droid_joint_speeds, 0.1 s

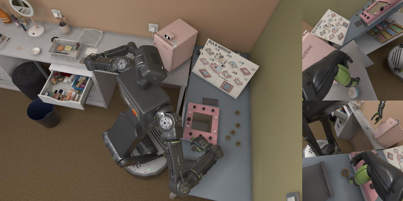R joints -46 54 28 120 97 -78 -87, 194 -337 67, 0 5 -100, 0 100 5, 42, tips 15 19 124, 24 75 126, 6 75 125, -10 41 66, -21 39 59. L joints -52 49 43 136 79 -64 -28, 252 339 138, 0 0 -100, -78 63 0, 37, tips 15 -12 124, 15 -82 125, 6 -44 74, -9 -41 66, -21 -39 60. Torso joints 444. Base. Camera -281 -530 1441, 27 41 -87, 84 -55 0

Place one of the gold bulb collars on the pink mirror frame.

[0.04, -0.05, -0.13, -0.17, -0.06, 0.04, -0.18, 0.57, 0.000, 0.000, 0.000, 0.000, 0.000, 0.000, 0.000, 0.000, 0.000, 0.000, 0.000, 0.000, 0.000, 0.000, 0.000, 0.01, 0.01, -0.01, -0.01, 0.00, 0.00, 0.00, 0.62, 0.000, 0.000, 0.000, 0.000, 0.000, 0.000, 0.000, 0.000, 0.000, 0.000, 0.000, 0.000, 0.000, 0.000, 0.000, 0.000, 0.000, 0.000, 0.00]
